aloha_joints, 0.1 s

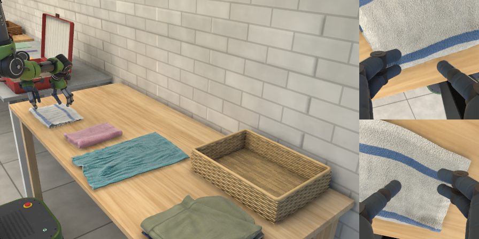R joints -30 -3 87 36 -74 85, 397 18 84, 17 -1 -99, 40 -91 8, 48, tips 0 -33 145, 12 32 146, -12 32 146. L joints -17 -28 106 36 -77 68, 278 105 80, 22 1 -98, -44 -89 -10, 48, tips 0 33 146, 12 -32 146, -12 -32 146. Torso joints 820. Base. Camera -263 -1723 777, 59 70 -41, 77 -64 2
[-0.294, -0.481, 1.846, 0.634, -1.346, 1.193, 0.38, 0.000, 0.033, 0.146, 0.012, -0.032, 0.146, -0.012, -0.032, 0.146, -0.522, -0.054, 1.513, 0.629, -1.300, 1.489, 0.38, 0.000, -0.033, 0.145, 0.012, 0.032, 0.146, -0.012, 0.032, 0.146, 0.820, 0.000, 0.000, 0.000]

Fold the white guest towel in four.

[-0.329, -0.453, 1.805, 0.685, -1.271, 1.352, 0.38, 0.000, 0.033, 0.146, 0.012, -0.032, 0.146, -0.012, -0.032, 0.146, -0.531, 0.003, 1.424, 0.661, -1.214, 1.629, 0.38, 0.000, -0.033, 0.145, 0.012, 0.032, 0.146, -0.012, 0.032, 0.146, 0.820, 0.000, 0.000, 0.000]
